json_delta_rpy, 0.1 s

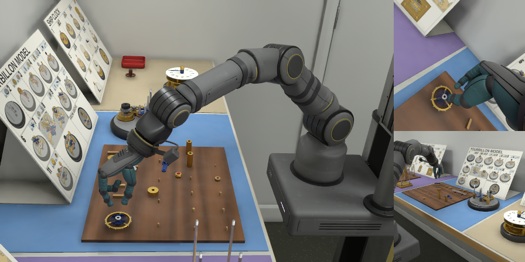R 586 306 921, -2 8 -100, 99 16 0, 7, tips 12 26 104, 13 53 106, 6 37 63. Base. Camera 509 1034 1477, -9 -88 -47, -100 6 6

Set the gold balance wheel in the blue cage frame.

{"arm": {"position": {"x": -0.1, "y": 0.2, "z": -0.5}}}
